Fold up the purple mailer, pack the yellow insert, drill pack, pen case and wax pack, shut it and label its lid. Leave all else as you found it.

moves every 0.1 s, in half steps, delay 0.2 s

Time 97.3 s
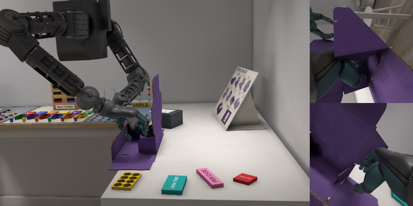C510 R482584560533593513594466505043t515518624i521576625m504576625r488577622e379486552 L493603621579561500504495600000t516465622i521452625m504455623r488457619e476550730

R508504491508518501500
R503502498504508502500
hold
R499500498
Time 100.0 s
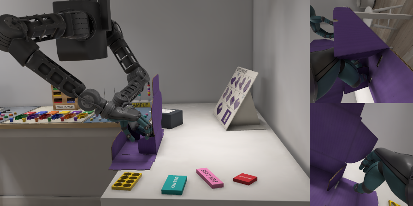C510 R485584556534592517593468484043t515518624i521576625m504576625r488577622e378489553 L493603621579561500504495600000t516465622i521452625m504455623r488457619e476550730

Re527470483
Re530472483
R497502500e530474483
Re530474486 Le494504499
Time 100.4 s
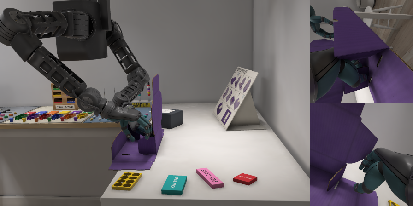C510 R485584556534592517593468484043t515518624i521576625m504576625r488577622e382484550 L493603621579561500504495600000t516465622i521452625m504455623r488457619e476550730

R499500498e530476489
Re528478490
Re527480492
R498502501497500500500e527482492
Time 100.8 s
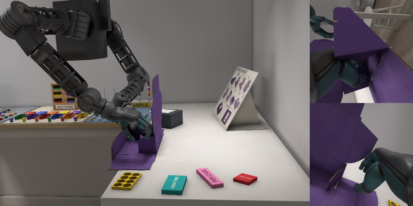C510 R485584556534592517593468484043t515518624i521576625m504576625r488577622e388479547 L493603621579561500504495600000t516465622i521452625m504455623r488457619e476550730

Re529482492
Re525482493
Re523486494
Re522488495
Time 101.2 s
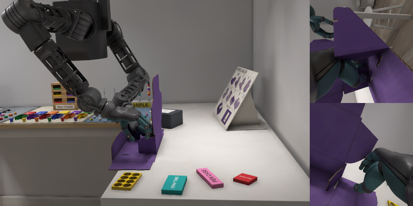C510 R485584556535593516593468484043t515518624i521576625m504576625r488577622e394475545 L493603621579561500504495600000t516465622i521452625m504455623r488457619e476550731

Re522486495
Re522484495
Re525488496
R499500498
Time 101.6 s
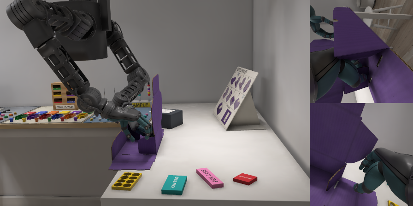C510 R485584556534593516593468484043t515518624i521576625m504576625r488577622e398473544 L493603621579561500504495600000t516465622i521452625m504455623r488457619e476550731

Re523490497
hold
R497502502e526490497
R496510508499500498500e520502497
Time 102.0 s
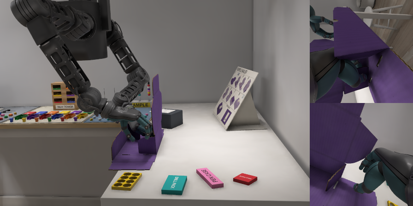C510 R485584556534593516593468484043t515518624i521576625m504576625r488577622e402470544 L493603621579561500504495600000t516465622i521452625m504455623r488457619e476550731

R490524516495500497500e519516495
R483540529489502493500
R477554542483502491500
R477556554481502489500
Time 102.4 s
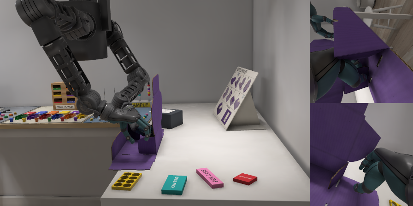C510 R484586557535592515593467484043t515518624i521576625m504576625r488577622e407470543 L493603621579561500504495600000t516465622i521452625m504455623r488457619e476550731

R483546559481500489500
R499528562485500491500
R517514563487500493500
R532504556488502494500
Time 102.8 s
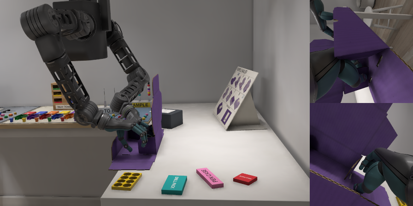C510 R481596567542591504590459487043t515518624i521576625m504576625r488577622e409482542 L493603621579561500504495600000t516465622i521452625m504455623r488457619e476550731

R540502547492500496500
R532500528495500497500
R517500512i501500501
R493500495m500502500
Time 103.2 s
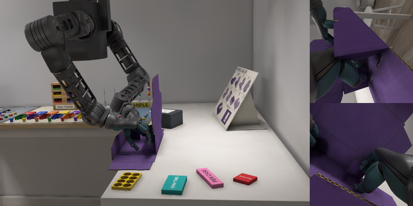C510 R488598578546589496588454491043t515518624i521576625m504575625r488577622e412491542 L493603621579561500504495600000t516465622i521452625m504455623r488457619e476550731

R473500476
R456500451m500503501
R452498431501498502500
R454492414502496503500i500500499
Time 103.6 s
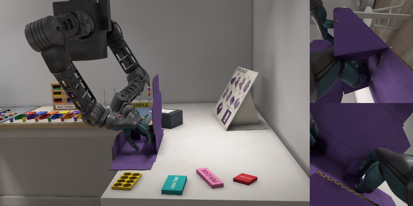C510 R486598575547588495588453491043t515518624i521575626m504576625r488577622e412491542 L493603621579561500504495600000t516465622i521452625m504455623r488457619e476550730

R457484404505494503500m500499500
R453478402508494504500
R446476407509492505500
R435480429508494507500 L499522506500500497500
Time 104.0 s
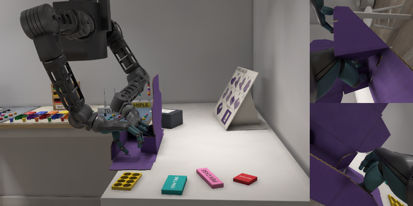C510 R477595558546589498589454492043t515518624i521575625m504576626r488577622e409482542 L493603621579561500504495600000t516465622i521452625m504455623r488457619e476550730

R430484454507496505500 L499524506502500499500
R435494483504498502500 L498524507501500502500
R452498498 L499524506501500502500
R471502505 L499524506501500502500
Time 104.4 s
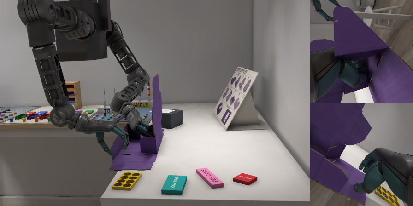C510 R464592546543590505590458493043t515518624i521575625m504576626r488577622e408472542 L493603621579562500504495600000t516465622i521452625m504455623r488457619e476550731

hold
L499524506
hold
hold
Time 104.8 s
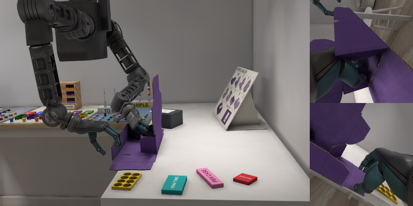C510 R459592546543590505590458494043t515518624i521575625m504576626r488577622e408471543 L493603621578562500504495600000t516465622i521452625m504455623r488457619e476550731

R501500514
R505500532
R511500552
R520500563
R537502560500500503500
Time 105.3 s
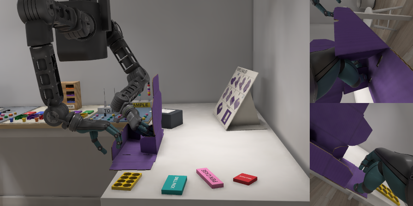C510 R460592550543590505590458494043t515518624i521575625m504576626r488577622e407471543 L493603621578562500504495600000t516465622i521452625m504455623r488457619e476550731

R552502543499500506500
R561502528500498510500
R559504522500498516500
R546504519501498517500t502502500 L499518506
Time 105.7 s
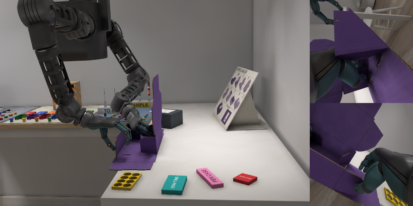C510 R468592560540591504591460494044t514517624i521575625m504576626r488577622e408472542 L493603621578562500504495600000t516465622i521452625m504455623r488457619e476550731

R528504516501500514500 L499510506
R511502507502500509500 L499504506
Rt502503500 L499498506
R500500500 L500498503
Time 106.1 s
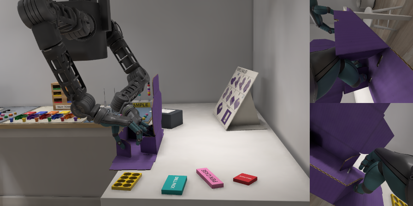C510 R476593563531595505595469495044t514516625i521575625m504576626r488577622e408473542 L493603621578562500504495600000t516465622i521452625m504455623r488457619e476550731

Rt502503500
hold
hold
hold
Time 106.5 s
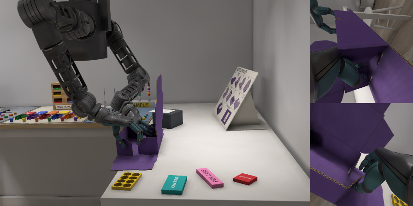C510 R476593564530595506595470495042t515518625i521575625m504576626r488577622e408472542 L493602622578562500504495600000t516465622i521452625m504454623r488456620e477550731

hold
R501502502
Rt501501499
hold
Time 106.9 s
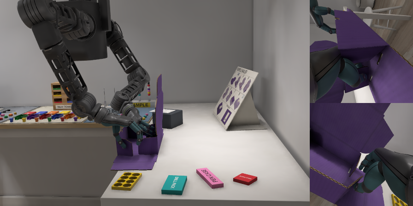C510 R476593564530595506595470495042t515519625i521575625m504576626r488577622e408472542 L493602622578562500504495600000t516465622i521452625m504454623r488456620e477550731

Rt501500500
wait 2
R504500505499500506500t501500500 L497502500r501502499
R507502509500500510500 L494502499
R512502518500498516500 L493502501
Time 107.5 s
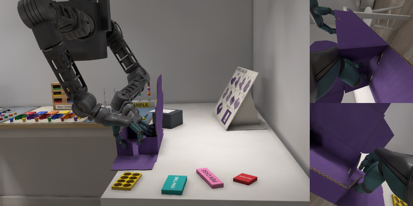C510 R476593564530595506595471495042t515518624i521575625m504576626r488577622e408472542 L493602622578562500504495600000t516465622i521452625m504454623r488456620e477550731

R514504524499498521500 L492504499
R517504530500498526500t502500500
R515504532501498527500 L494504499
R510504528502498522500 L494508499t501474488i498519490m501507495
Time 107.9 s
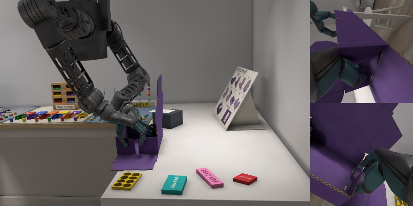C510 R478593568518598506598482496043t515518624i521575625m504576626r488577622e408472542 L493602622578562500504495600000t516465622i521452625m504454624r488456620e476550731

R503504520501498514500 L494512499
R500502510i499501501 L494518499
Rt502501501 L496524501
L494522502
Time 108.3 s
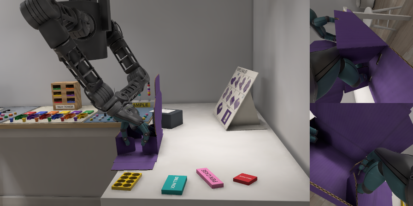C510 R480594572505600507600495497043t515518624i521575625m504576626r488577622e410472542 L493603622578562500504495600000t516465622i521452625m505454623r488457620e476550731

Lt503473488i498520490m500505497
Rt501500500
Ri501500500
hold
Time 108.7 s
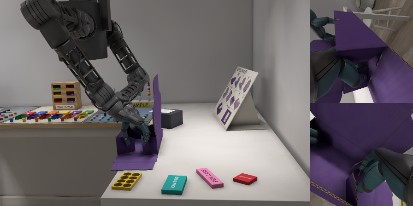C510 R480594572505600507600495497042t516518625i520576626m504576626r488577622e410472542 L493603621578563500504495600000t516465622i520452625m505455623r489457619e476550731

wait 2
R494500502i500500499
Rt500499499
hold
Ri500501500
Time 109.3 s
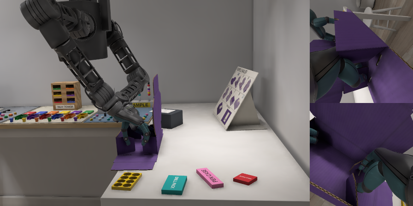C510 R480594572505600507600495497042t516518625i521575626m504576626r488577622e410472542 L493603621578563501503495600000t516465622i521452625m505455623r489457619e476550731

Rt500498500
hold
R497502502501500504500
R498504510500500510500
R498502510500500513500t500498501
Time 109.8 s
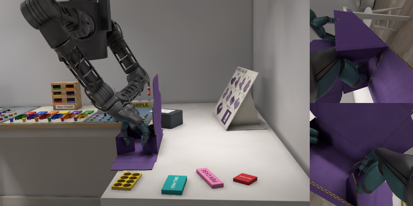C510 R480594573505600507600495497042t515518624i521576625m504576626r488577622e410472542 L493603621578563500504495600000t516465622i521452625m505455623r489457619e476551731

R496502511499500511500e524490498
R496502511500498510500e540480499
R494504512500498510500e552480502
R495502509499500511500e562470504
